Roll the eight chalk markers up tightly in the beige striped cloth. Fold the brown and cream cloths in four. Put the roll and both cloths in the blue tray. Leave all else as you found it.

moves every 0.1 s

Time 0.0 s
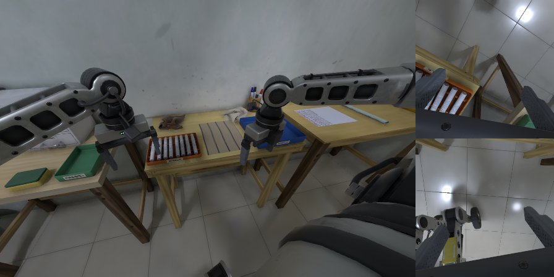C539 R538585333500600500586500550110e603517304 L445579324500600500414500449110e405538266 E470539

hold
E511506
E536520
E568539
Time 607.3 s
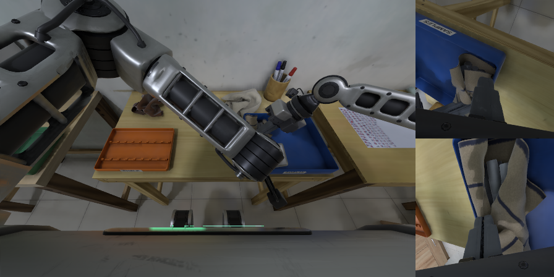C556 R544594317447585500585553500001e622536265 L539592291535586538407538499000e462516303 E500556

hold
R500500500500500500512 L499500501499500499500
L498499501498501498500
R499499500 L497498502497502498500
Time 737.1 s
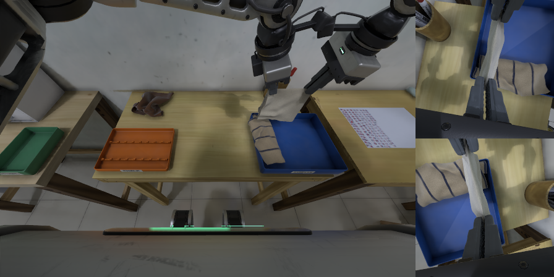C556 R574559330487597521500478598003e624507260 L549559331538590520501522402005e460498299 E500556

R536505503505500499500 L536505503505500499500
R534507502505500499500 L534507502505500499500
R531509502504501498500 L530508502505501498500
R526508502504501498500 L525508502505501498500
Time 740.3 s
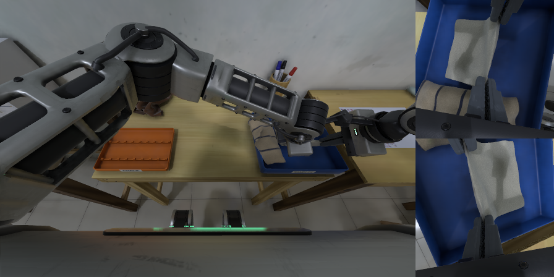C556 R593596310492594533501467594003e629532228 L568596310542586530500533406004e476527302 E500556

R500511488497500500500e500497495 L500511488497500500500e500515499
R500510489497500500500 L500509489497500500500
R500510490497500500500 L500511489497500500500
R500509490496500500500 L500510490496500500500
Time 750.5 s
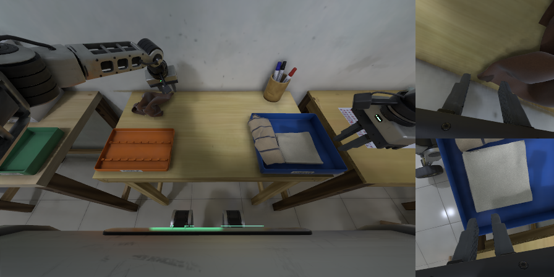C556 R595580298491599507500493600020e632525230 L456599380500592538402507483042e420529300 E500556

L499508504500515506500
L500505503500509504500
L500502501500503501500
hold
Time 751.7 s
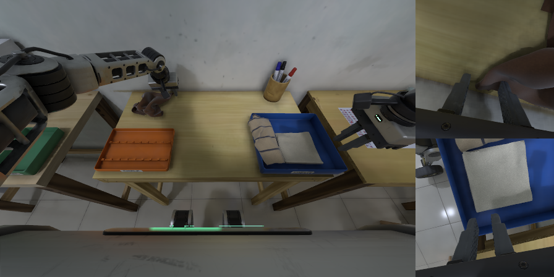C556 R595580298491599507500493600020e632525230 L456605383500593538400503494042e424534301 E500556

L500503500
hold
hold
L500503500500500500497
hold
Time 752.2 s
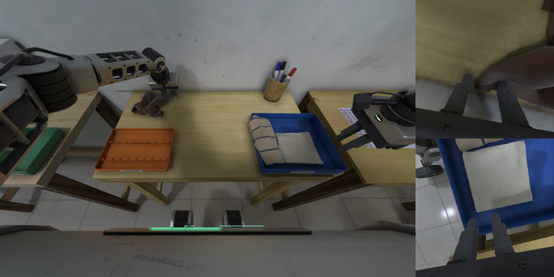C556 R595580298491599507500493600020e632525230 L455606383500592538400502494039e425534301 E500556

L501503500499500500497
hold
L501503499500500500497
hold
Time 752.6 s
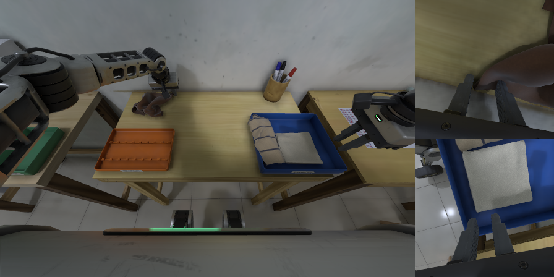C556 R595580298491599507500493600020e632525230 L456606384499592538400502494033e425534301 E500556

L500502499500501499497
hold
L500503499499500500497
hold
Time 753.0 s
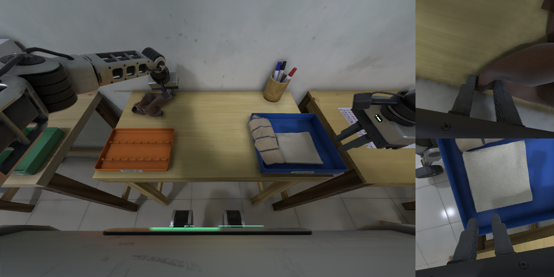C556 R595580298491599507500493600020e632525230 L455606383500592538400502495027e425534301 E500556

L501503499499500500497
hold
L501502499500500500497
hold
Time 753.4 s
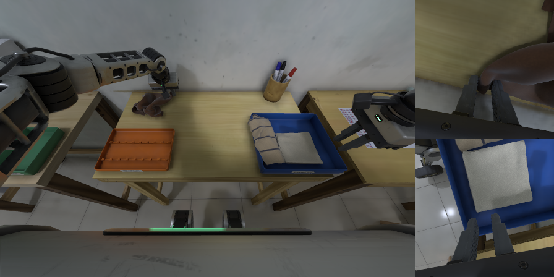C556 R595580298491599507500493600020e632525230 L456606383499592538400502494022e425534301 E500556

L500502500500500499497
hold
L500502499499500500497
hold
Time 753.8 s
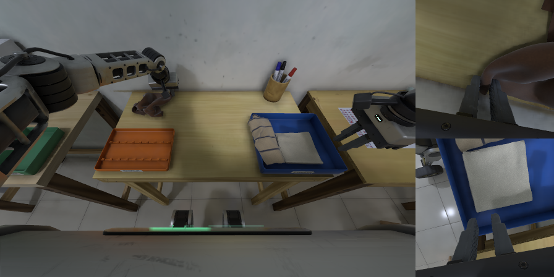C556 R595580298491599507500493600020e632525230 L456606383500593538400502494016e425534301 E500556

L500502499500500500497
hold
L500502500500500500497
hold
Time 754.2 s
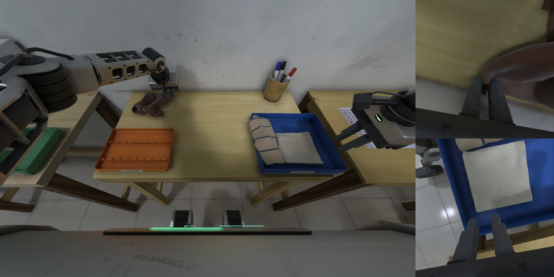C556 R595580298491599507500493600020e632525230 L455606383500592538400502494012e425534301 E500556

hold
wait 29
L500502499500500500494
L500502499500500500494
L501502500499500500495
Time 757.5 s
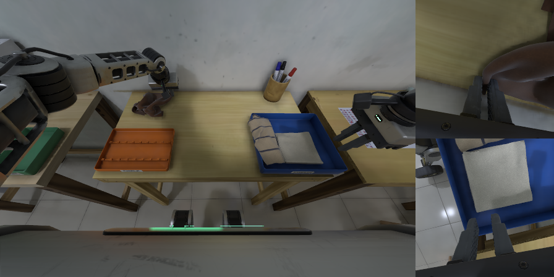C556 R595580298491599507500493600020e632525230 L455606383500592538400502494010e424534301 E500556

L501502500499500500495
L501502499500500500495
L500502499
hold
hold
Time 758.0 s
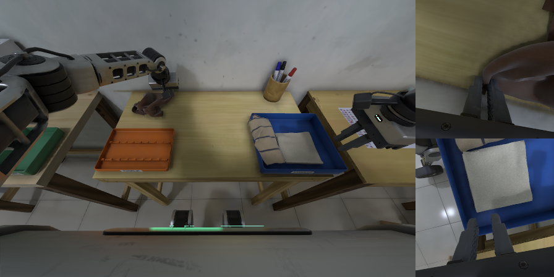C556 R595580298491599507500493600020e632525230 L456606383500592538400502494010e425534301 E500556

R500499500500500500516 L499496498
R500497501 L498489496499499499500
R499496501 L498484495
R499496501499500500500 L498482495
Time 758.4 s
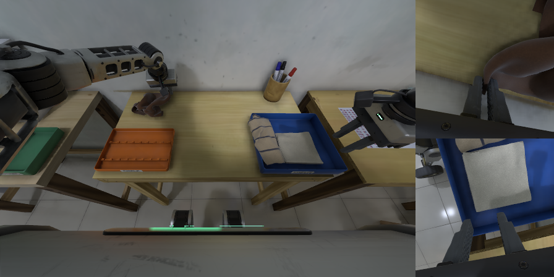C556 R595579298491599507500493600036e632525230 L455602382500593538400503493010e422532300 E500556

R499496502 L498481494500499500500
R499495502 L498480494
R498495502 L498480493500499499500
R498495502499500500500 L498479493500498499500
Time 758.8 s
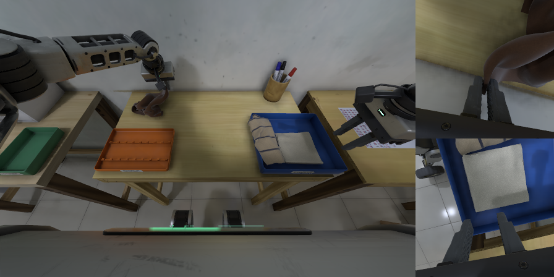C556 R594577299491599506500494600036e632524232 L454593379500592538400503492010e417527299 E500556

R497494502499500501500 L499478492499496499500
R497494503499500502500 L499476491499495498500
R496493503499500502500 L498475490499494497500
R495492504498500503500 L498474489499493497500
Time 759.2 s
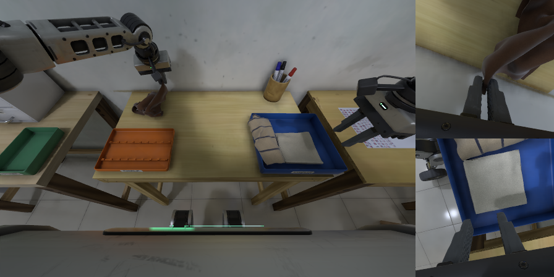C556 R592574301489599504500496600036e632523234 L453582375500593537402507484010e412521297 E500556

R494492505 L498472489499493498500
R493492505499500502500 L499472488498494498500e492483494
R492491505499500503500 L499471487498494497500e492483494
R492491505498500503500 L499471487499494497500e492485494
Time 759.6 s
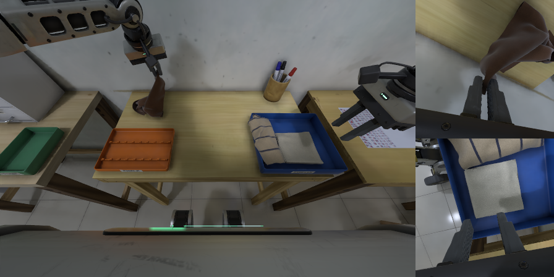C556 R589570303485599502500498600036e631521238 L453569369500593536404510474010e409514294 E500556

R492491506498500502500 L499470488499493498500
R492492506499500502500 L500470488499493498500
R491491506500499504500 L501470488498492497500
R490491506500500506500 L502469488496490497500
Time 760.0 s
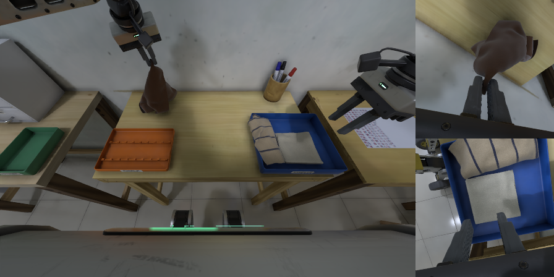C556 R585566305480598500500500600036e631520242 L453556364500594534408513463010e406509292 E500556

R489491507500500507500 L505467489496489497500
R488491508500500508500 L508466490496489497500
R487491508500500507500 L509466489496489497500
R486491508500500507500 L511466489496489497500
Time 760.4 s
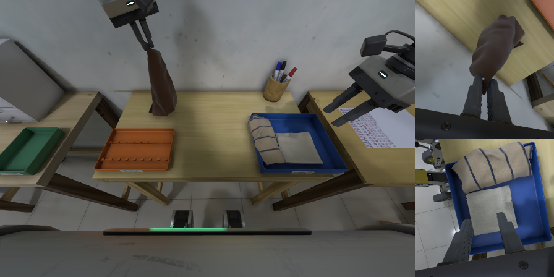C556 R580562308470595500500500600036e630518245 L456542359499596528416514447010e409502292 E500556

R485491508500500507500 L513468489496489497500
R484491509500500507500 L514470488496489497500
R484491509500500507500 L514475488496488497500
R483490510500500508500 L515478487497488496500
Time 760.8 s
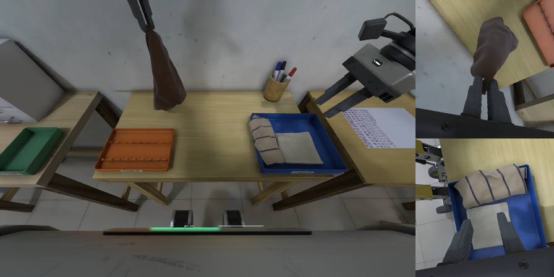C556 R573558312460592500500500600036e629517249 L463530354499598522427515433010e414496292 E500556

R482491510500500508500 L518482486497488497500
R481491510500500508500 L520485485496487498500
R480491511500500509500 L523487485495486498500e518487501
R479491512501500509500 L526487484495486498500
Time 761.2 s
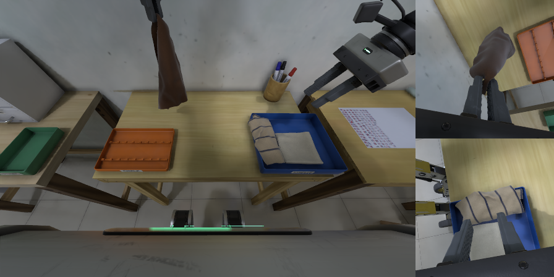C556 R565554317449586499500501600036e628515254 L472523348499599516443513419010e420491293 E500556

R477492511501500509500 L529489482496486498500
R476492511500500509500 L532491481496486497500
R475491513500500509500e494494514 L534493481496485497500
R476492513500500508500 L533495482496486498500
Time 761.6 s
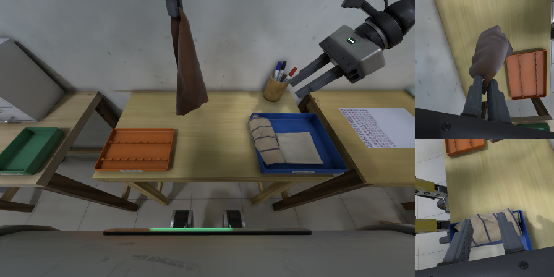C556 R555551321439580499499500600036e626514260 L484519341500599511460510409009e429487293 E500556

R485495508500500505500 L521497488498492499500
R494499502 L507499496
L500500500
hold
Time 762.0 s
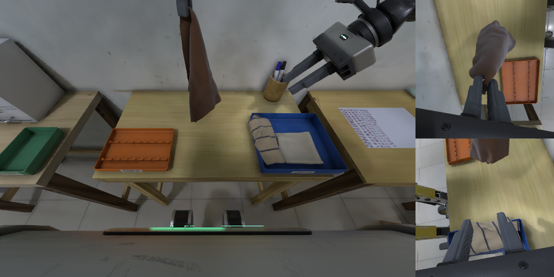C556 R551550323436577499499500600036e624513262 L489519338500600509466509406009e433486294 E500556

hold
hold
hold
R501500500
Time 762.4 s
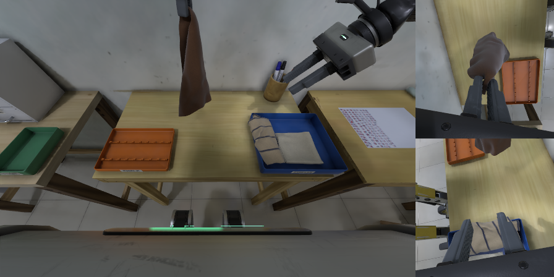C556 R551550323436577499499500600036e624513262 L489519338500600509466509406009e433486294 E500556

hold
hold
hold
hold
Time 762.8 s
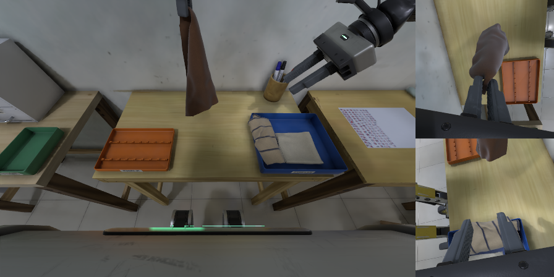C556 R552550323436577499499500600036e624513262 L489519338500600509466509406009e433486294 E500556

hold
hold
hold
hold
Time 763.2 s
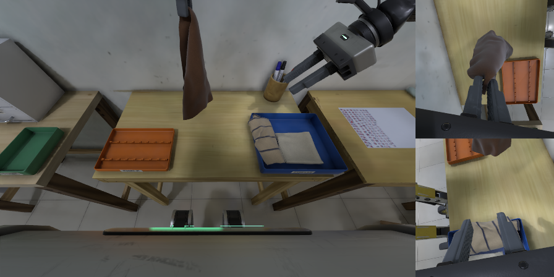C556 R552550323436577499499500600036e624513262 L489519338500600509466509406009e433486294 E500556

hold
hold
hold
hold
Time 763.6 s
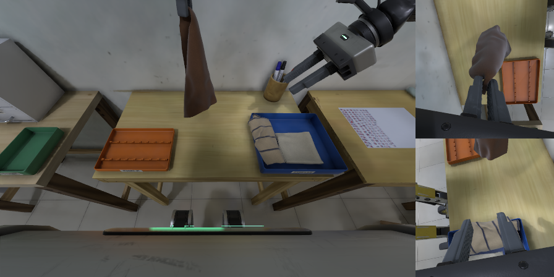C556 R552550323436577499499500600036e624513262 L489519338500600509466509406009e433486294 E500556

hold
hold
hold
hold
